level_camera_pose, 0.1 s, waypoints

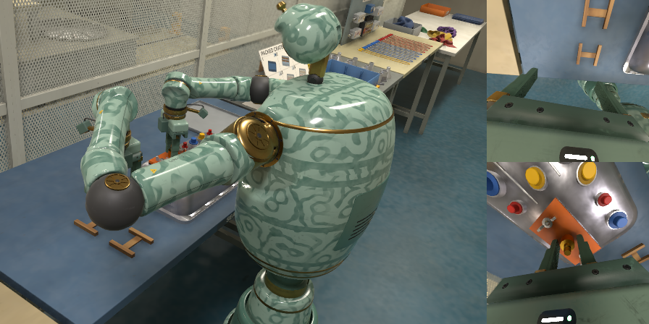R -115 708 1289, 0 100 0, 47 0 -88, 34. L -207 628 927, 0 100 0, 64 0 77, 110. Base. Camera 839, 7 48 87, 99 -15 0
R471677572500600500547500412034 L448657482500600500564500577110 B500500500

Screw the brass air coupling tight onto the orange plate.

hold
